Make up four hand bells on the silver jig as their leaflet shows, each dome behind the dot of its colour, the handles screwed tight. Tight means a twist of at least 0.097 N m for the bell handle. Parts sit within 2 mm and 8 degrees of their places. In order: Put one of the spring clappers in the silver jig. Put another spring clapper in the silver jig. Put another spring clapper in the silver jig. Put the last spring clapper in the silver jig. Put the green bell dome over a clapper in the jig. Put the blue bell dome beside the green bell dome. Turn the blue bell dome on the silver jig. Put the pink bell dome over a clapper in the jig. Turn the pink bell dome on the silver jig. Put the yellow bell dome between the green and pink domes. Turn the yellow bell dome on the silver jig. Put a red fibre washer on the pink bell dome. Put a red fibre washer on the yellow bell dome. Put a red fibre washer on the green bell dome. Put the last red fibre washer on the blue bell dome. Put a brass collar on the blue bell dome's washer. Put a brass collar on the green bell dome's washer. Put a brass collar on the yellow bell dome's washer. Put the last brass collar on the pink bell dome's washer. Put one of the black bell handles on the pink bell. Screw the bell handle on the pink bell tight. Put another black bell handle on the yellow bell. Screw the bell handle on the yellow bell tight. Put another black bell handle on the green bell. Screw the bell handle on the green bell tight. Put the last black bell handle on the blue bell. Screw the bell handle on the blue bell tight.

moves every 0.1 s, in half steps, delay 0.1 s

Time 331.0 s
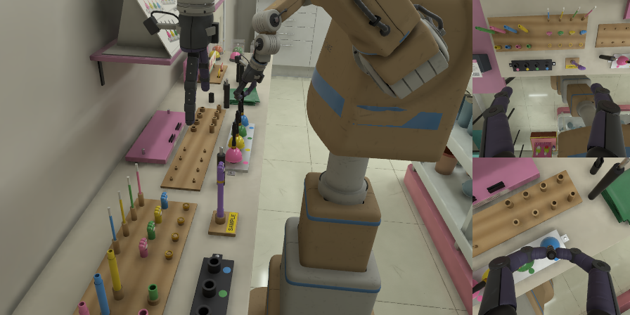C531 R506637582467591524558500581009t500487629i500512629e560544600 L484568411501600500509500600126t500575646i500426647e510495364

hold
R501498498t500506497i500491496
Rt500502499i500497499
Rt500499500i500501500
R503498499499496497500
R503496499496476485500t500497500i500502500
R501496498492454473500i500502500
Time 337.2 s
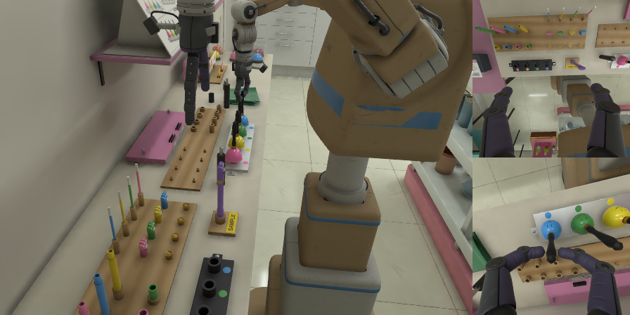C531 R507638581500600499475500403019t500482630i500517630e552544598 L484568411501600500509500600126t500575646i500426647e510495364

R503498497502390501500
R503498497500392500500
R503496499500392500500
R501496498500390500500
R502496496500392500500e490490498
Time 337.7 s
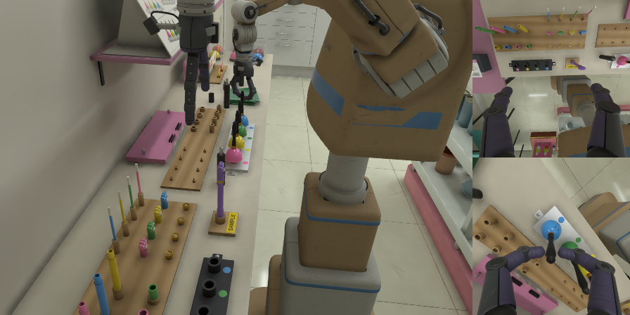C531 R507638581500600500572500431019t500482630i500518630e552544598 L484568411501600500509500600126t500575646i500426647e510495364

R502496496502392501500
R501496498502392501500
R503498499500390500500
R503498499500390500500
R503496499500390500500
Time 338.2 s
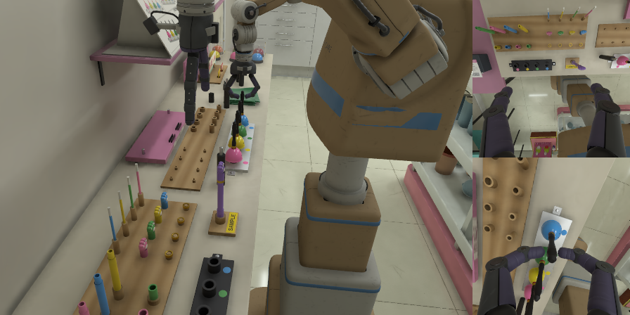C531 R507638581500600500596500526019t500482630i500518630e551542598 L484568411501600500509500600126t500575646i500426647e511495364

R503496499500392500500e496494498
R501496498499392502500
R502496496499392502500
R503498497500400500500t500505500i500495500
R503498499500436500500e492492499
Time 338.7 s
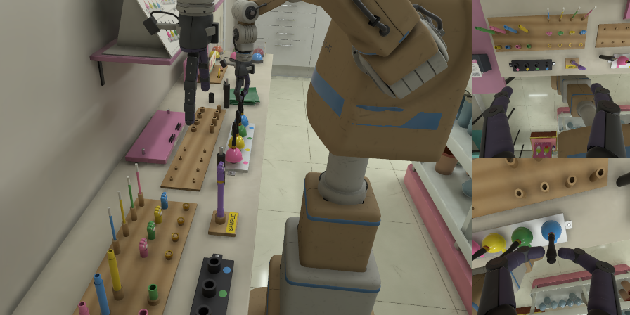C531 R507638581500600500525500597019t500482630i500518630e551541598 L484568411501600500509500600126t500575646i500426647e510495364

Rt500505500i500495500
Rt500499500i500499500
R503498499500508500500t500501498i500495497
R503498499500546500500t500505496i500490494
R501498498500588500500t500508495i500487493
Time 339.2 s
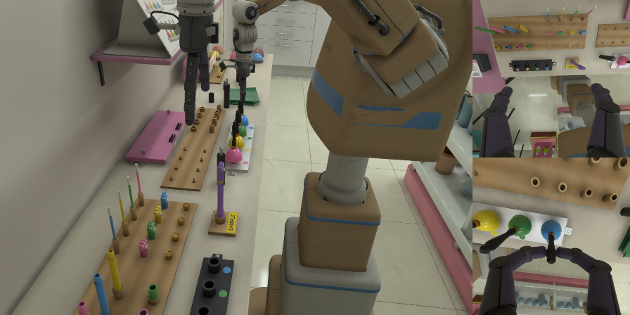C531 R507638581500600500499500600012t500486630i500514630e551540598 L484568411501600500509500600126t500575646i500426647e510495364

R503496497500608500500
R503496497502610501500t500508496i500488494
R502496496502610501500t500509496
R502496496500610500500
R502496496500608500500e490500498
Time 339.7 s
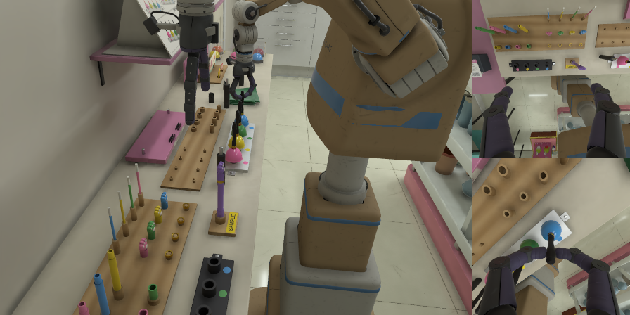C531 R507638581499600500575500566009t500487629i500512629e551542598 L484568411501600500509500600126t500575646i500426647e510495364

R501496498500610500500
R501496498500610500500
R503498497500612500500
R503498497500610500500
R502496496500608500500
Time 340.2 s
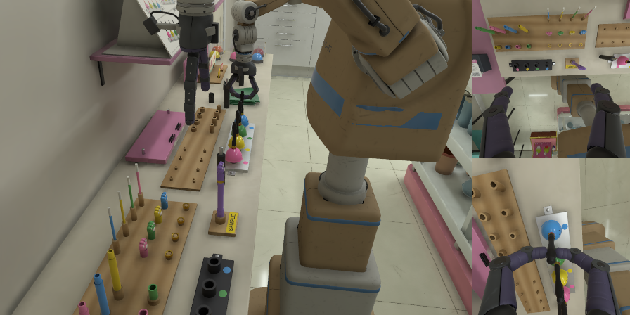C531 R507638581500600500591500459008t500487629i500512630e551543598 L484568411501600500509500600126t500575646i500426647e510495364

R501496498500608500500e490500498
R501496498500608500500
R502496496500610500500
R502496496500610500500
R501496498500610500500
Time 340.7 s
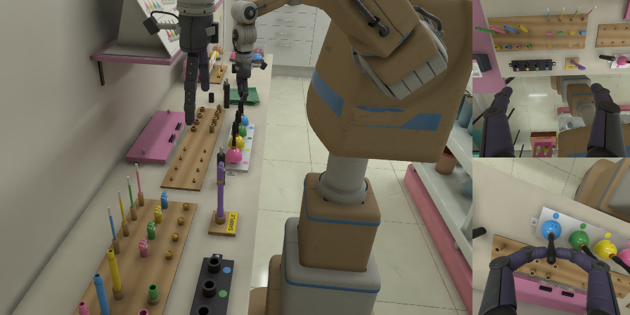C531 R507638581500600500520500402008t500487629i500512630e551544598 L484568411501600500509500600126t500575646i500426647e511495364

R503496499500608500500
R503496499500610500500e496502498
R501496498500610500500
R501496498500610500500
R503496497500610500500
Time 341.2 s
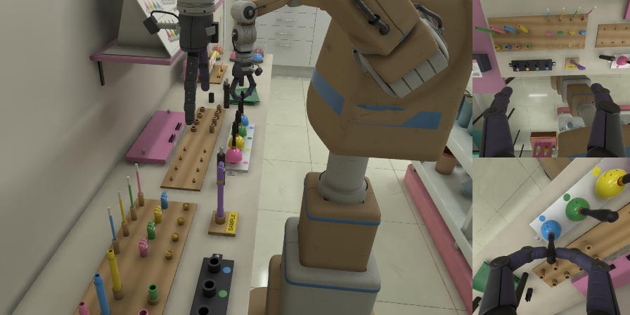C531 R507638581501600500419500441008t500487630i500512630e552545598 L484568411501600500509500600126t500575646i500426647e510495364

R503496499500608500500
R503496499502608501500e500500500
R503496499502610501500
R501496498500602500500
R502496496499562502500
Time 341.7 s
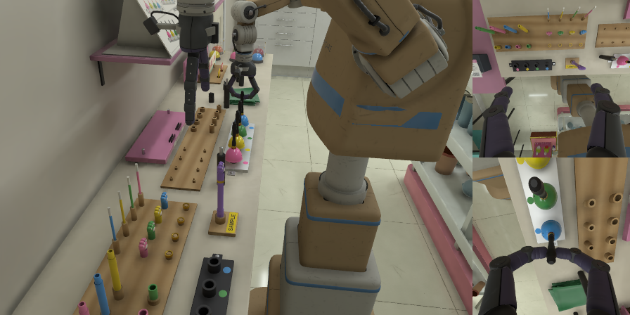C531 R507638581500600500409500541008t500487630i500512630e552546598 L484568411501600500509500600126t500575646i500426647e510495364

R502496496499520502500
hold
hold
R503496497503500499500t500504498i500493497
R503494497t500499500i500499500
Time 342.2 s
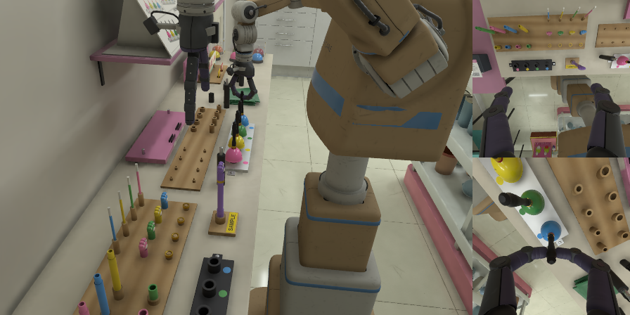C531 R507638581500600499424500565008t500487630i500512630e553547598 L484568411501600500509500600126t500575646i500426647e510495364

Rt500498500i500502500
R503496499500492500500t500496500i500504500
R503496499500452500500
R503496497500412500500
R503496497500394500500e492490499
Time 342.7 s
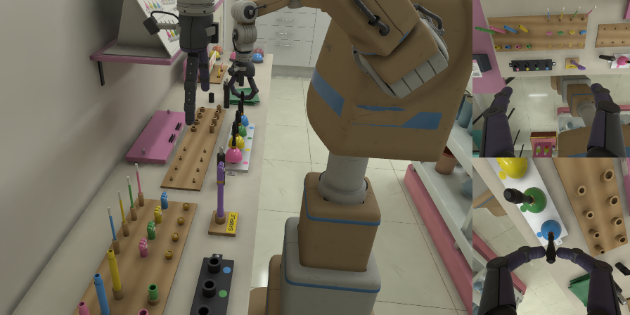C531 R507638581500600500415500552016t500483630i500516631e553547598 L484568411501600500509500600126t500575646i500426647e510495364

R501498498500392500500i500501500
R501496498500390500500
R503496497500392500500
R503496497500390500500
R503498499502392501500
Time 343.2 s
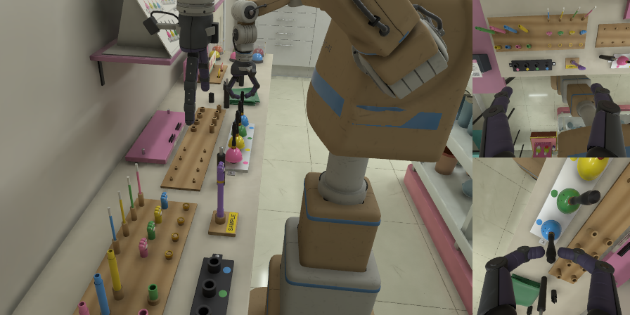C531 R507638581500600500407500463018t500482630i500517631e552545598 L484568411501600500509500600126t500575646i500426647e510495364

R501498498502390501500
R501496498500390500500e490492498
R502496496500390500500
R502496496500390500500
R503496499500390500500
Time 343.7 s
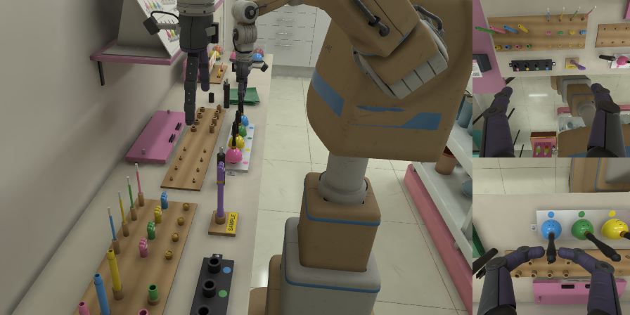C531 R507638581500600500495500400018t500482630i500517631e552544598 L484568411501600500509500600126t500575646i500426647e511495364

R503496499500394500500
R503496497500392500500
R502496496500392500500e495492498
R501498498502392501500
R501498498502392501500
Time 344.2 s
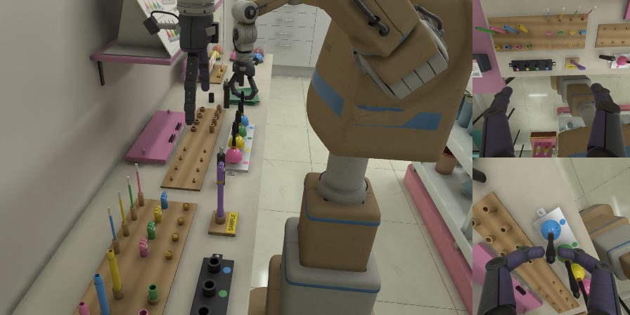C531 R507638581500600499584499446018t500482630i500517631e552543598 L484568411501600500509500600126t500575646i500426647e511495364

R503496497500392500500
R503496497500390500500
R503496499500392500500e490492498
R501496498500392500500
R501496498499392502500
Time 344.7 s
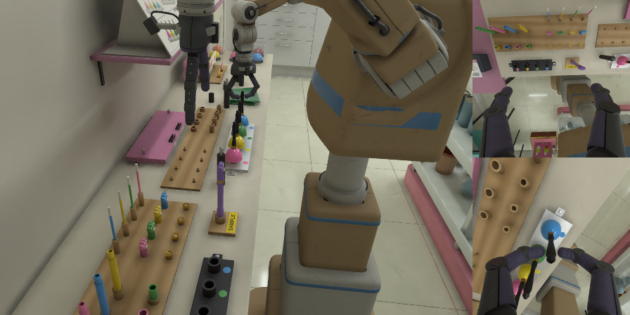C531 R507638581501600500589499546018t500482630i500517631e551542598 L484568411501600500509500600126t500575646i500426647e510495364

R502496496499392502500
R503496497500392500500
R503498499500398500500t500505500i500495500
R503498499500436500500e495490498
R503498499t500505500i500495500
